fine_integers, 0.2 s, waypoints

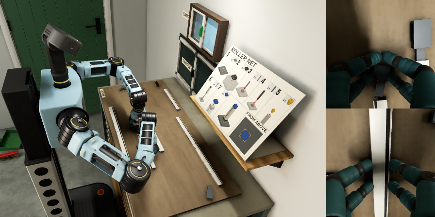R 385 -157 27, 0 0 -100, -100 1 0, 20, tips 19 -18 130, 19 19 131, -19 19 130, -19 -18 130. L 394 64 37, 2 21 -98, 99 -10 0, 0, tips 19 10 128, 19 -6 127, -19 -19 130, -19 18 130. Base. Camera 119 -957 937, 31 74 -60, 94 -35 6
38532,-15670,2680,-22143,22259,33,2028,1857,-1771,13034,1857,1877,13053,-1857,1863,13043,-1857,-1791,13049,39357,6354,3691,-22171,-20016,-2348,0,1857,998,12840,1857,-557,12675,-1857,-1870,13039,-1857,1834,13032,0,0,0

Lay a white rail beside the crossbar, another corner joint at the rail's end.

38531,-15675,2528,-22245,22158,23,576,1856,-1068,12816,1857,770,12704,-1857,772,12699,-1857,-775,12721,39355,6374,2972,-22187,-20029,-2343,77,1857,922,12799,1857,-502,12595,-1857,-676,12637,-1857,646,12625,7,-6,-3
